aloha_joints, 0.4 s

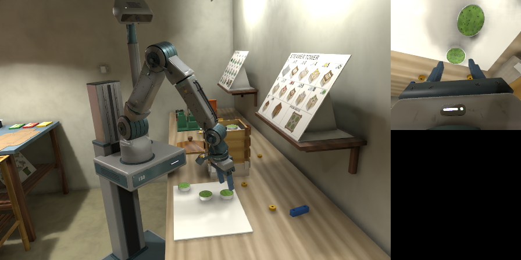R joints 3 33 17 122 -2 20 -55, 487 119 74, 7 17 -98, -92 38 0, 61. Torso joints 519. Base. Camera 1078 -683 615, -65 70 -29, 74 67 -6
[0.049, 0.575, 0.294, 2.136, -0.027, 0.346, -0.964, 0.56, 0.519, 0.000, 0.000, 0.000]

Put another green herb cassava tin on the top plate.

[0.024, 0.653, 0.268, 2.122, -0.044, 0.294, -0.955, 0.69, 0.519, 0.000, 0.000, 0.000]
